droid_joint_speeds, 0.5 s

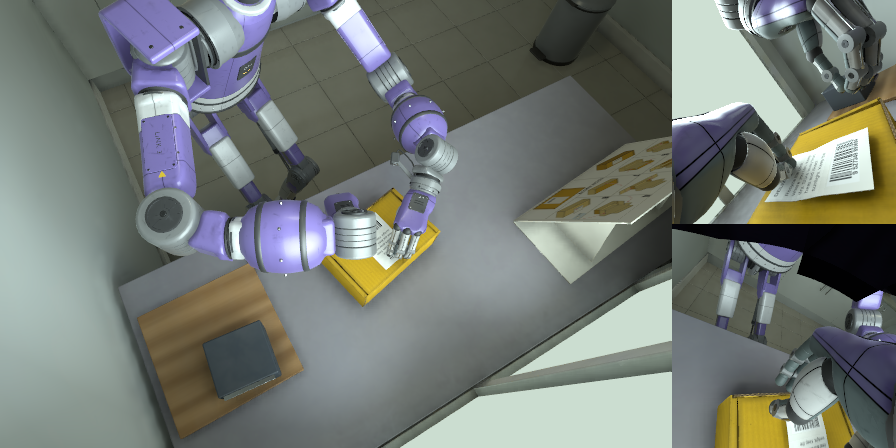R joints 109 42 -79 87 117 -96 -97, 468 -149 127, 6 2 -100, -79 62 -4, 19, tips 15 30 125, 21 63 125, 4 64 125, -13 64 122. L joints 69 14 -37 84 76 -50 -43, 579 -87 86, 20 -50 -84, -30 78 -54, 0, tips 15 -46 122, 22 -53 126, 4 -50 125, -12 -47 122. Torso joints 390. Base. Camera 689 -430 935, -26 32 -91, 74 67 3

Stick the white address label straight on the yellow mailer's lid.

[-0.11, -0.16, 0.04, -0.72, 0.26, -0.12, -0.14, 0.81, 0.000, 0.000, 0.000, 0.000, 0.000, 0.000, 0.000, 0.000, 0.000, 0.000, 0.000, 0.000, 0.00, 0.00, 0.00, 0.01, -0.01, 0.00, 0.01, 1.00, 0.000, 0.000, 0.000, 0.000, 0.000, 0.000, 0.000, 0.000, 0.000, 0.000, 0.000, 0.000, -0.002, 0.000, 0.000, 0.000]
